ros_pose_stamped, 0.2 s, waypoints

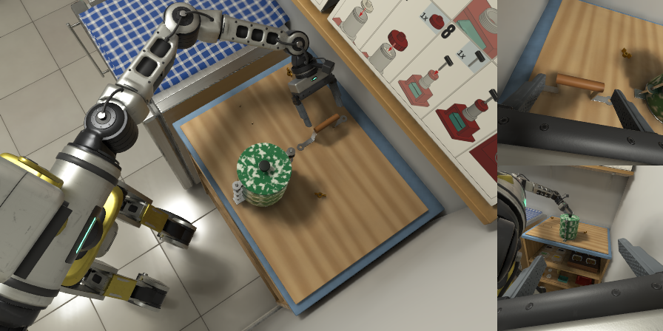R 179 -270 313, 41 90 -14, 87 -33 37, 110. L 462 543 104, 64 -42 -64, -55 -84 0, 100. Base. Camera 451 22 1055, -12 30 -95, 93 38 0
right_pose: {position: {x: 0.1794, y: -0.2700, z: 0.3133}, orientation: {x: -0.546, y: -0.524, z: -0.607, w: 0.243}}
right_gripper: {position: 0.1100}
left_pose: {position: {x: 0.4616, y: 0.5430, z: 0.1037}, orientation: {x: 0.868, y: -0.261, z: 0.404, w: 0.120}}
left_gripper: {position: 0.1002}
base: {forward: 0.0000, left: 0.0000, turn_left: 0.000}

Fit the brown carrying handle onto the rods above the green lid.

right_pose: {position: {x: 0.1794, y: -0.2705, z: 0.3135}, orientation: {x: -0.546, y: -0.524, z: -0.607, w: 0.244}}
left_pose: {position: {x: 0.4805, y: 0.5303, z: 0.0792}, orientation: {x: 0.872, y: -0.258, z: 0.399, w: 0.115}}
